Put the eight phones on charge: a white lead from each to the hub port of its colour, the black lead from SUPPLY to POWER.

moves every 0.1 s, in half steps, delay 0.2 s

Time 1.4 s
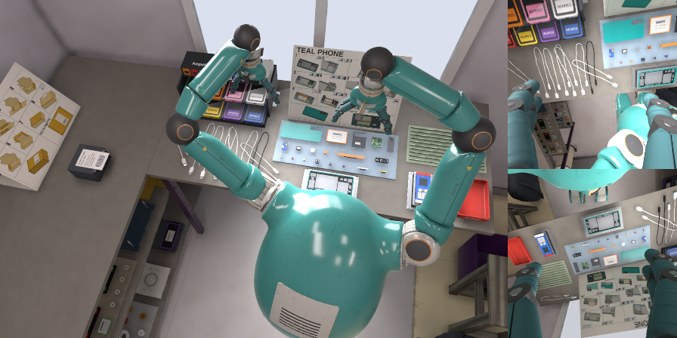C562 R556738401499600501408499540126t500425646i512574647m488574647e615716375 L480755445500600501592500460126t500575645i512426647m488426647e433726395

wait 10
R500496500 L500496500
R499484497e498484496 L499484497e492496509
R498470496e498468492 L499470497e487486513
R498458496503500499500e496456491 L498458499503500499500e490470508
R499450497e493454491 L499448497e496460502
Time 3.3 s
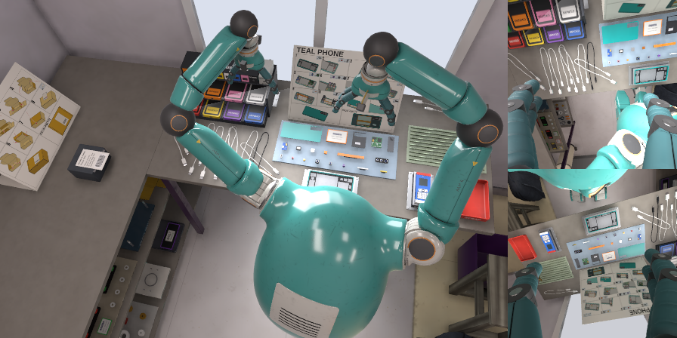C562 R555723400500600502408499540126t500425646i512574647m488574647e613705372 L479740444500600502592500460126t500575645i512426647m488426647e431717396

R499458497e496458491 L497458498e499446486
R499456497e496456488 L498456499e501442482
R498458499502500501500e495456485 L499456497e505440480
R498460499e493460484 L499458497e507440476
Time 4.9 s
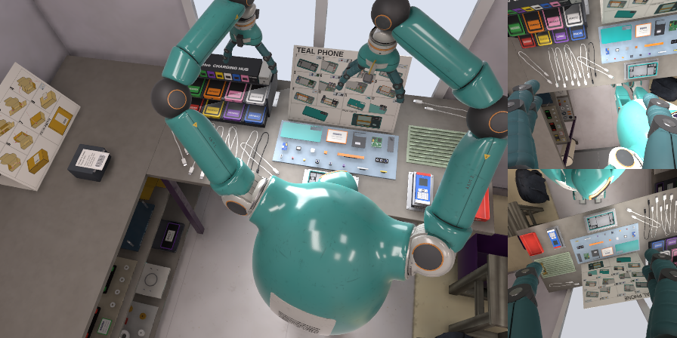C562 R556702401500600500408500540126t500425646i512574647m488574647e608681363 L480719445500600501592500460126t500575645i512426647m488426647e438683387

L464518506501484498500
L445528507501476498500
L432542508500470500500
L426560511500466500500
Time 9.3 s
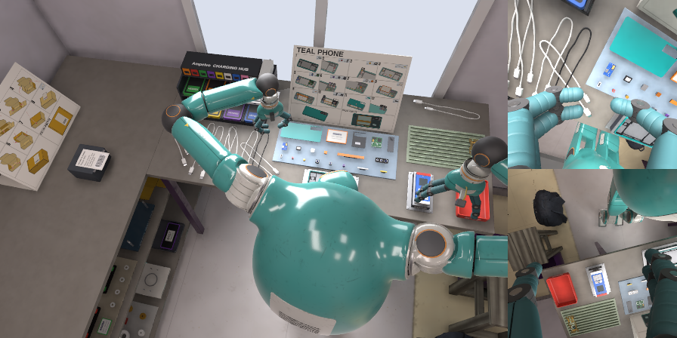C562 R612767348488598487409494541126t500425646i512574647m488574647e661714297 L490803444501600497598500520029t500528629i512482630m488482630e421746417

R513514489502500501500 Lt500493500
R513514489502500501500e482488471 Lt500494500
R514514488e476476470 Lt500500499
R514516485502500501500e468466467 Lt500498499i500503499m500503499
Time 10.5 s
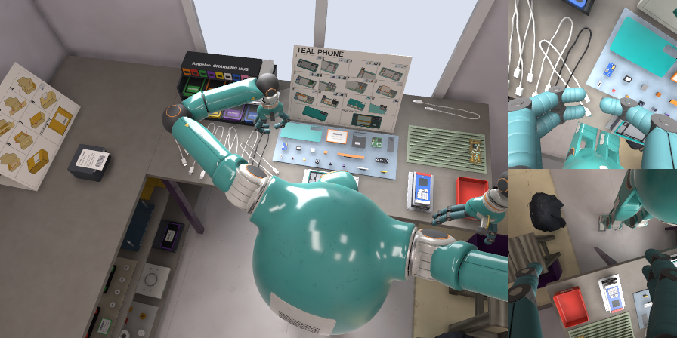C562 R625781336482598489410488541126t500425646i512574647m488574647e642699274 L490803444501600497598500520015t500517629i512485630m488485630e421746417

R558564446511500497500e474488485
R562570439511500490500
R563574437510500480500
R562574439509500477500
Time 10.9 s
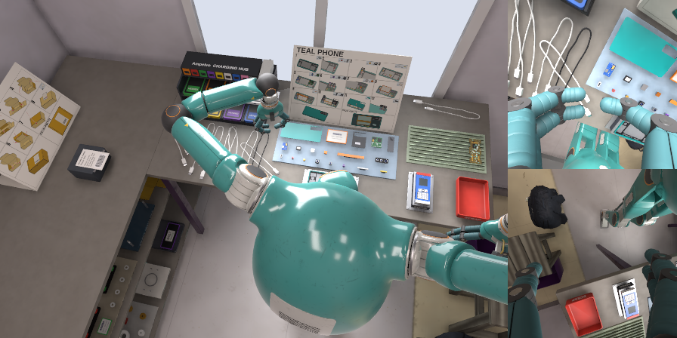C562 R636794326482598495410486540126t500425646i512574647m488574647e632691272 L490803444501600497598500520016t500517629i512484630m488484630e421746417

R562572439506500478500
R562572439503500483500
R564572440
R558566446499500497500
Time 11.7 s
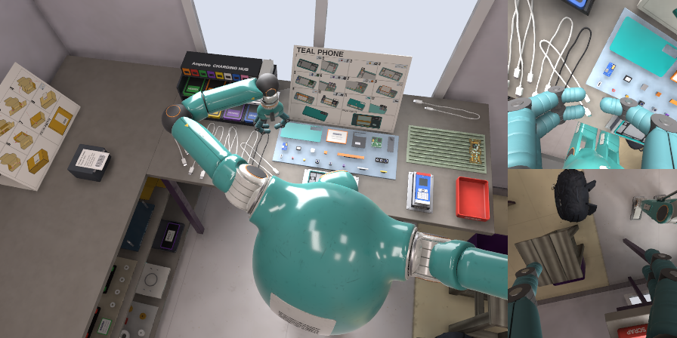C562 R662824301499600501408499540126t500425646i512574647m488574647e641698274 L490803444501600497598500520016t500517629i512484630m488484630e421746417

R508506495
hold
hold
hold
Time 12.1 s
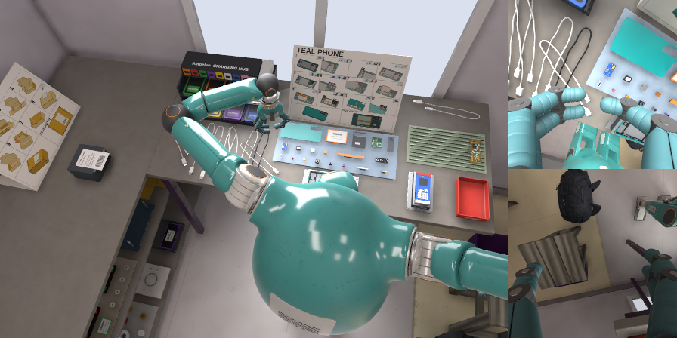C562 R665827298499600501408499540126t500425646i512574647m488574647e644701275 L490803444501600497598500520016t500517629i512484630m488484630e421746417

B500501501
B500504502
B499509503
R497498501 B498514505
B498518508
B497522509
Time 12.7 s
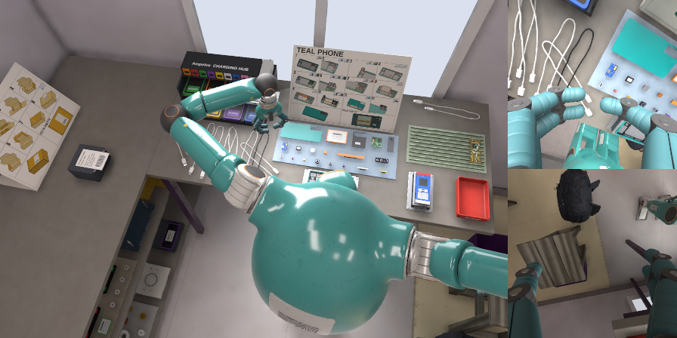C562 R664828299499600501408499539126t500425646i512574647m488574647e643701276 L488803444501600497598500520016t500517629i512484630m488484630e419746417

B497525510
B497528512
B496531514
B496533514
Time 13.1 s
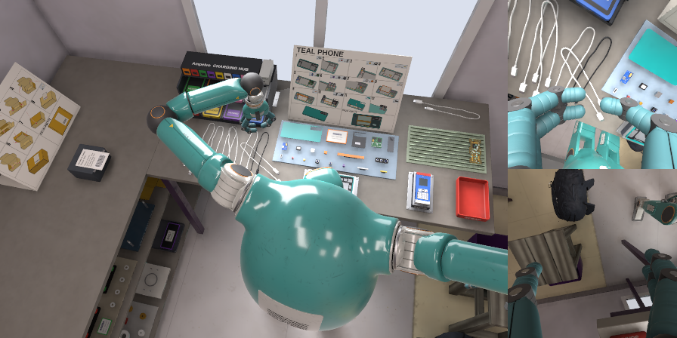C562 R656828305499600501407499537126t500425646i512574647m488574647e635701281 L476803445501600497597500523016t500517629i512484630m488484630e408746417

B496535514
B495536515
B495537516
B495537516
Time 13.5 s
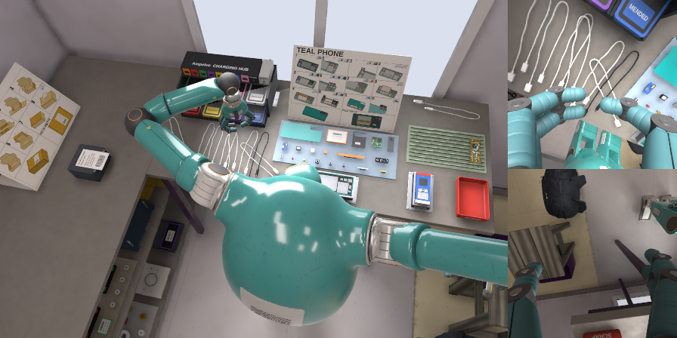C562 R642827315499600501406499533126t500425646i512574647m488574647e623701290 L457803447501600497596500527016t500517629i512484630m488484630e390746415

B496537516
B496536515
B496534514
B496532514
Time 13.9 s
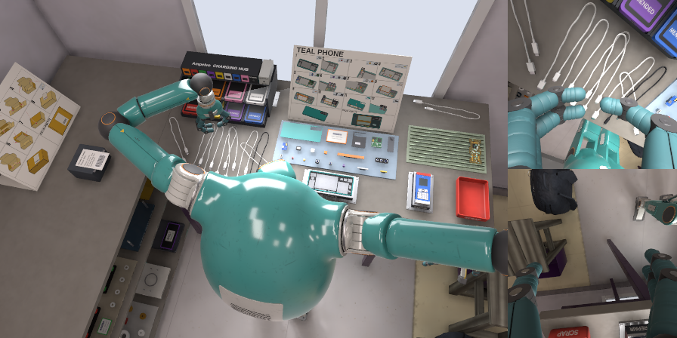C562 R627827325499600501404499528126t500425646i512574647m488574647e609701299 L435803448501600497595500532016t500517629i512484630m488484630e370746413

B496530513
B496528511
B497524510
B498520509
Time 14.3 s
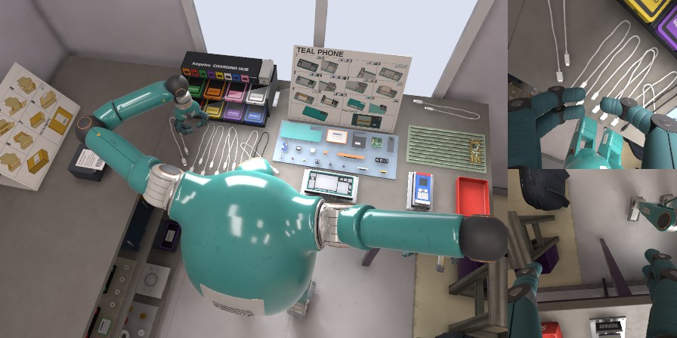C562 R613827333499600500403499524126t500425646i512574647m488574647e596701306 L416803448501600497593500536016t500517629i512484630m488484630e353746410

B498516507
B499513505
B499508503
B499503502
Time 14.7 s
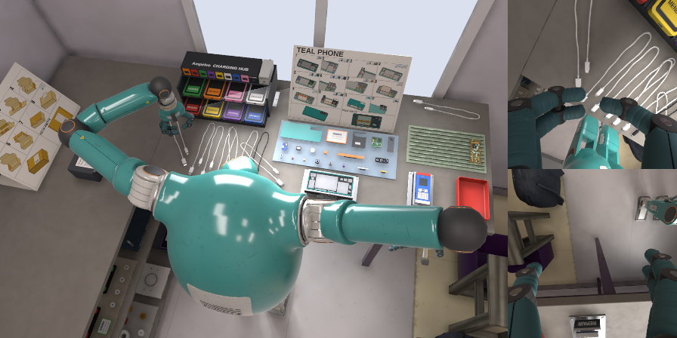C562 R604827338499600500402499521126t500425646i512574647m488574647e588701311 L404803447502600497592500538016t500517629i512484630m488484630e341746407

hold
hold
hold
hold
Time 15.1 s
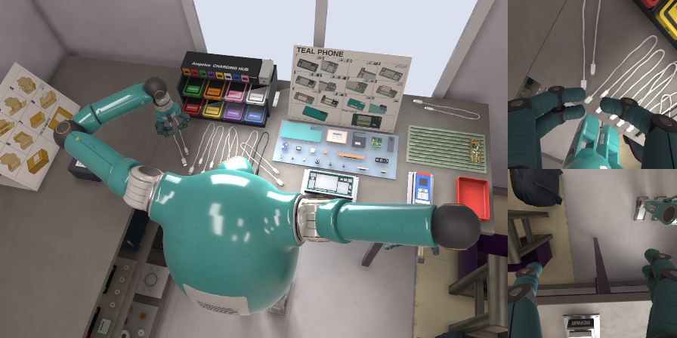C562 R602827339499600500402499521126t500425646i512574647m488574647e586701312 L401803447502600497592500539016t500517629i512484630m488484630e339746407

L498520503
L498542503
L497570505
L497590510
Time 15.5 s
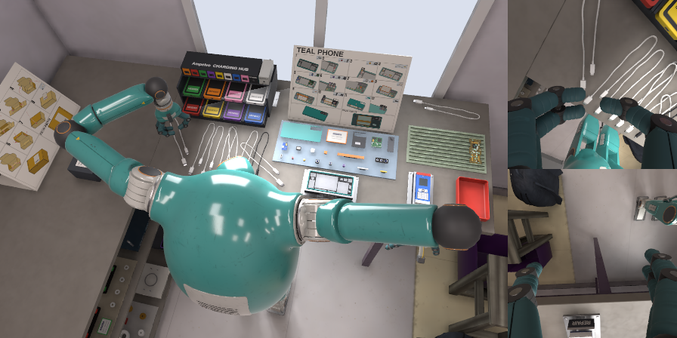C562 R602827339499600501402499521126t500425646i512574647m488574647e586701312 L401805447502600497592500539016t500517629i512484630m488484630e339747407

L495594509502500501500
L496584507
L498562503
L500540500
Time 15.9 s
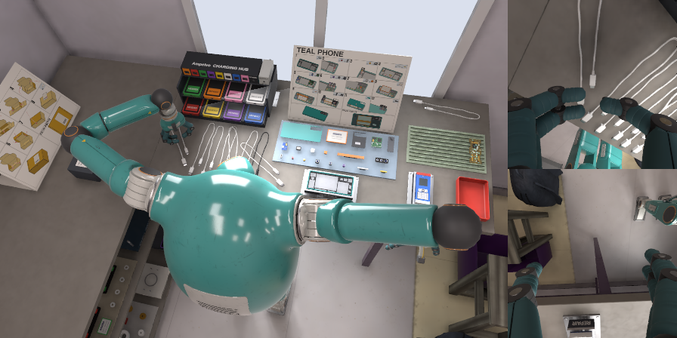C562 R602827339499600500402499521126t500425646i512574647m488574647e586701312 L401823449501600497592500539016t500517629i512484630m488484630e340756407

L500520500
hold
hold
L501516498
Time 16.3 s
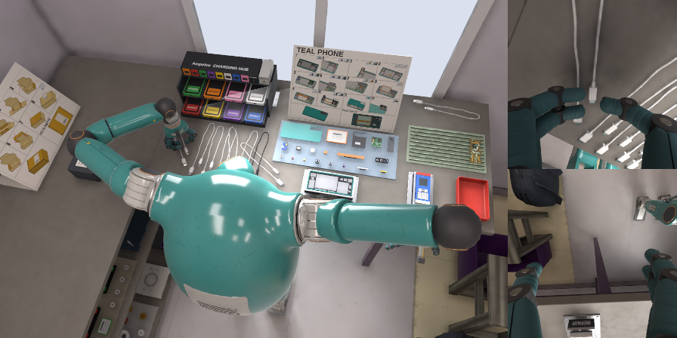C562 R602827339499600501402499521126t500425646i512574647m488574647e586701312 L400832449501600498592500539016t500517629i512484630m488484630e341761407

L501532498502502501500
L501536498
L502530501500502500500
L502518501
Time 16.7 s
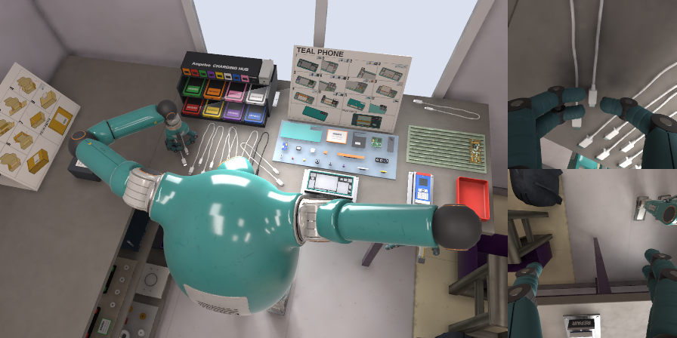C562 R602827339499600500402499521126t500425646i512574647m488574647e586701312 L400836449501600498592500538016t500517629i512484630m488484630e341763407

L500506500
L502500501
L503500502
L505500503
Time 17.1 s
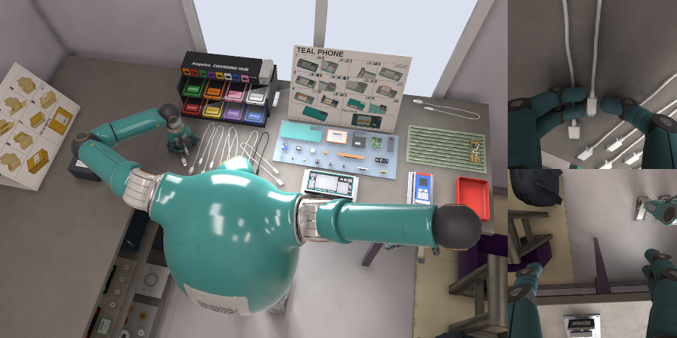C562 R602827339499600500402499521126t500425646i512574647m488574647e586701312 L401840449501600498593500537016t500517629i512484630m488484630e342765407

L508500502
L506500501
L503502502
L500506500
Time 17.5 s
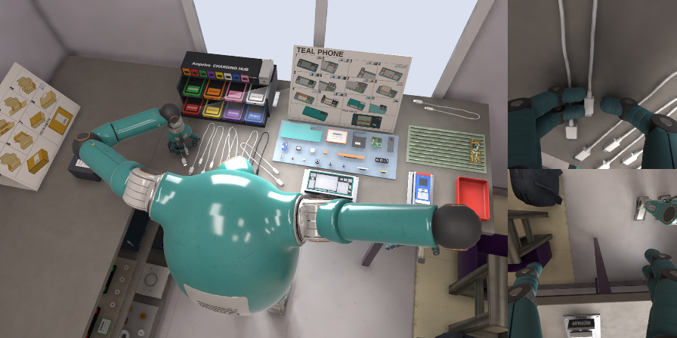C562 R602827339499600500402499521126t500425646i512574647m488574647e586701312 L402840450501600498593500538016t500517629i512484630m488484630e343766408

L497508498
L497506498
hold
hold
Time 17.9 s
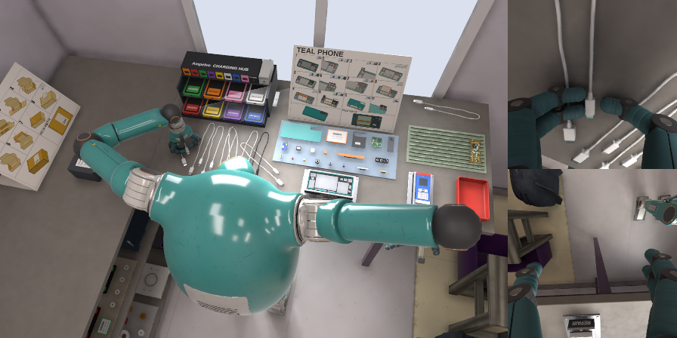C562 R602827339499600500402499521126t500425646i512574647m488574647e586701312 L402841450501600498593500537016t500517629i512484630m488484630e343767408

L498502499500498500500
L497504498500494500500
hold
Lt500499500
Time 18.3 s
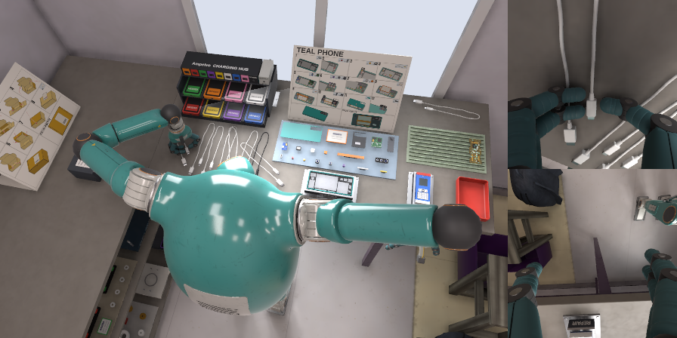C562 R602827339499600501402499521126t500425646i512574647m488574647e586701312 L402842450501600498592500539016t500517629i512485630m488484630e343767408

Li500499501
hold
Lt500496500i500503501m500504500
L499504497t500495500i500504500m500505500
L501506498
Lt500497500i500504500m500505500
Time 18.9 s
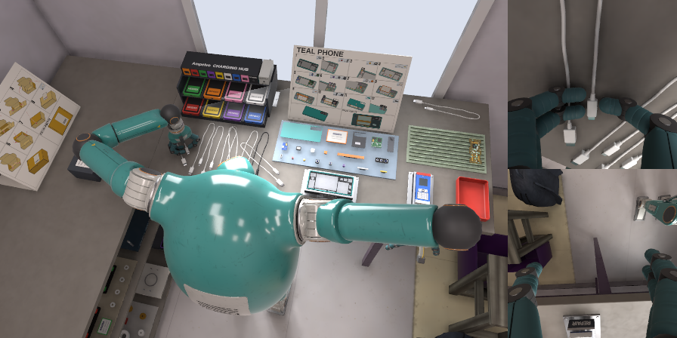C562 R602827339499600500402499521126t500425646i512574647m488574647e586701312 L401842450500600498592500540014t500516629i512485630m488485630e343767407

Lt500502501i500504501m500499500
Li500504501m500499500
L501506498t500499499i500501500m500502499
Lt500493496i500504497m500507497
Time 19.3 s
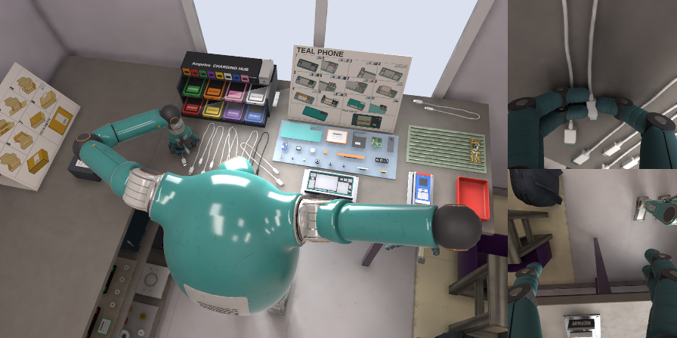C562 R602827339499600501402499521126t500425646i512574647m488574647e586701312 L401842450500600498592500540007t500512629i512489630m488488631e343767407

Lt500489493i500507495m500510495
Lt500488493i500508495m500511495
L501502498i500508496
L501492498
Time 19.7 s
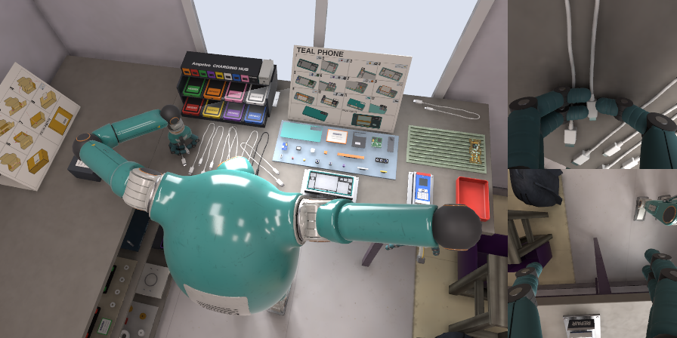C562 R602827339499600500402499521126t500425646i512574647m488574647e586701312 L401842449500600498592500540005t500512628i512491629m488488630e343767407

L501482498
L502476501t500488493i500508496
L499478502
L499486502
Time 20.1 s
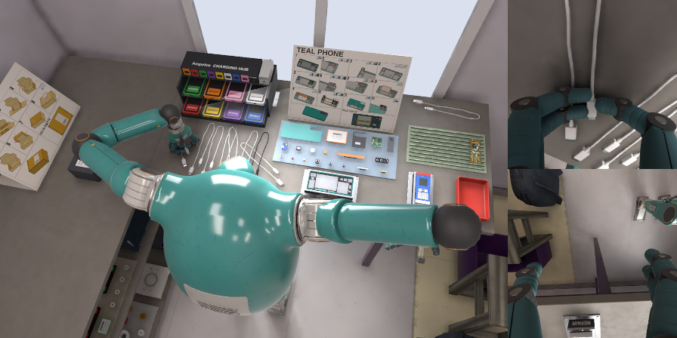C562 R602827339499600500402499521126t500425646i512574647m488574647e586701312 L401840449501600498592500540005t500512629i512491629m488488631e342766407

hold
hold
Lm500512494
hold
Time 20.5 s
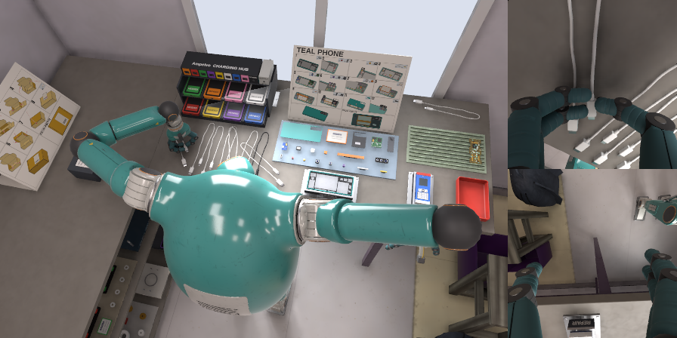C562 R602827339499600501402499521126t500425646i512574647m488574647e586701312 L401837449501600498592500540005t500511629i512491630m488488631e342764407

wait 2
L500498500500498500500
L500492500500488500500
L498486503500476500500
L496484511500456500500
L493486519499440502500
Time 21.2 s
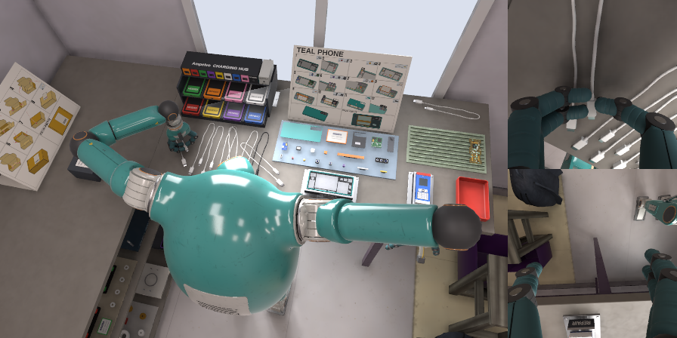C562 R602827339499600501402499521126t500425646i512574647m488574647e586701312 L401836449501600498589500546005t500511629i512491630m488488631e342764407

L492490521499432502500
L493492524502428501500
L491496523499426502500
L494496522499424502500
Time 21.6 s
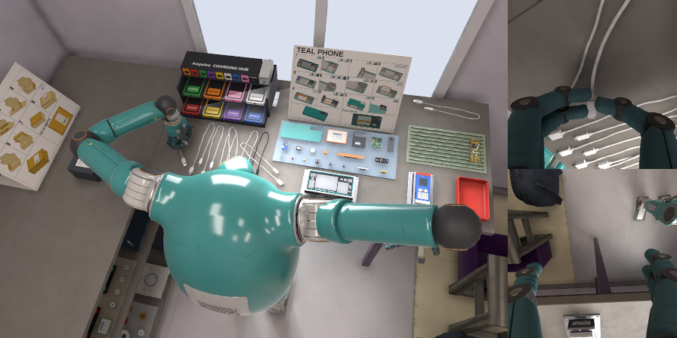C562 R602827339499600500402499521126t500425646i512574647m488574647e586701312 L400833454501600499560500580005t500511629i512491630m488488631e342764408

L496498523499424502500
L497500524502426501500
L498502522502426501500
L498502522499424502500
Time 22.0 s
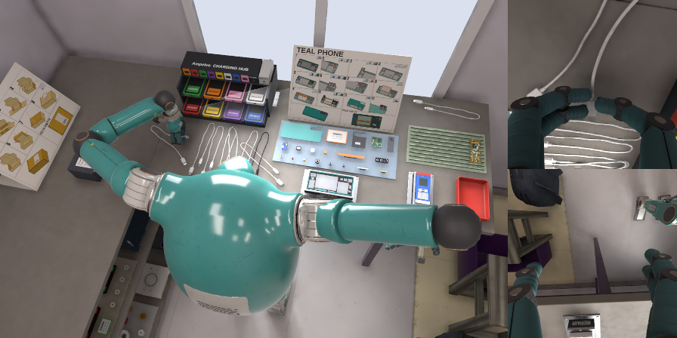C562 R602827339499600500402499521126t500425646i512574647m488574647e586701312 L399832459501600499506501600005t500511629i512491630m488488631e343765409

L501502522499426502500
L503502523500426500500
L502504524500424500500
L503506525500424500500
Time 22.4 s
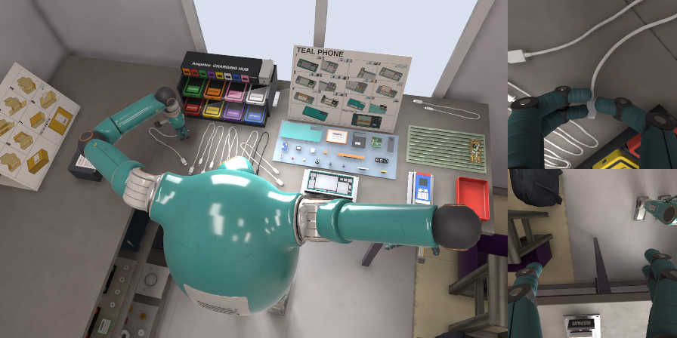C562 R602827339499600500402499521126t500425646i512574647m488574647e586701312 L399832464501600500451501587005t500511629i512491630m488488631e346768410

L505506526500426500500
L505506531500430500500
L506506536499444502500
L508508537499460502500
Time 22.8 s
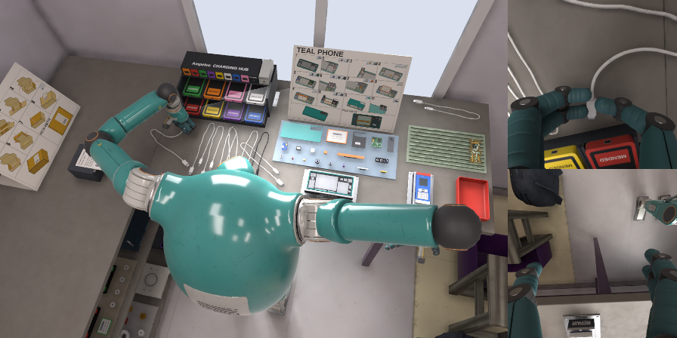C562 R602827339499600500402499521126t500425646i512574647m488574647e586701312 L400834469502600500412502548005t500511629i512491630m488488631e349772412

L509510536500480500500
L507508532
L503504518
L501500505502500501500
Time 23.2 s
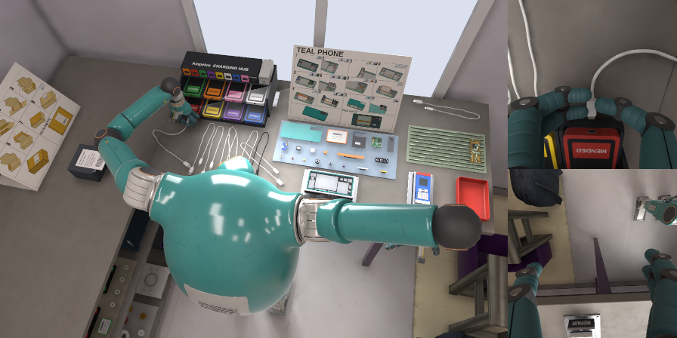C562 R602827339499600500402499521126t500425646i512574647m488574647e586701312 L401835477502600500403502524005t500511629i512491630m488488631e355774417

hold
hold
hold
hold
hold
